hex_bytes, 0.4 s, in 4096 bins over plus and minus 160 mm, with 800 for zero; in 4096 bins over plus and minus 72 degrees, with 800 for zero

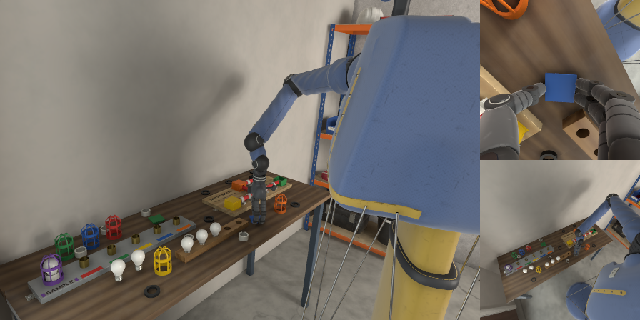R 114 722 1331, 0 100 0, 16 0 -99, 53, tips 0 -38 176, 15 38 178, -15 38 178. Base. Camera 744, 2 32 95, 100 -5 0

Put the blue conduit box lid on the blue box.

80E7DD6A07FD80188BBF8800800800800800800800800800800800800
